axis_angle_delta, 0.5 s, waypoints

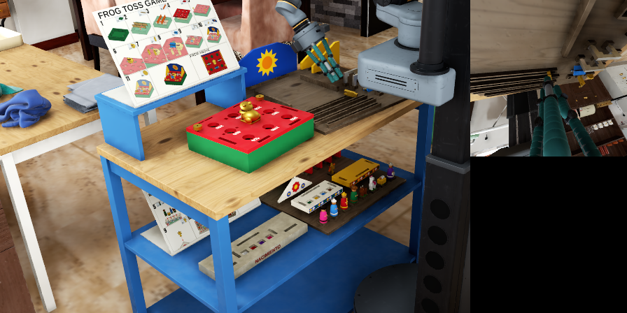R 483 -154 90, -58 -15 -80, 57 -77 -27, 21. Base. Camera -752 1366 816, 68 -57 -46, -67 -74 -8

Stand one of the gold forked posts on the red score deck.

position: -0.4 -0.8 -3.2; rotation: -0.53 0.78 0.32 1.3
base: 0.0 0.0 0.0
